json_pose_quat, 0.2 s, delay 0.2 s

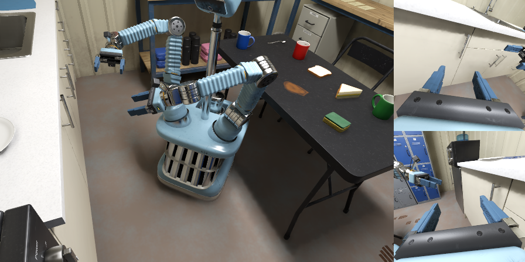R 325 -360 861, 87 47 -12, 48 -87 9, 94. L 476 -139 843, 30 -88 -37, -92 -36 12, 66. Camera 1106 325 1431, -70 -23 -68, -38 92 8
{"right": {"position": [0.325, -0.360, 0.861], "rotation": [0.133, -0.717, -0.218, -0.649], "gripper": 0.094}, "left": {"position": [0.476, -0.139, 0.843], "rotation": [0.356, 0.703, -0.439, 0.432], "gripper": 0.066}}

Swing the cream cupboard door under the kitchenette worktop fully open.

{"right": {"rotation": [0.133, -0.716, -0.218, -0.649]}, "left": {"position": [0.500, -0.240, 0.818], "rotation": [0.301, 0.725, -0.423, 0.454]}}
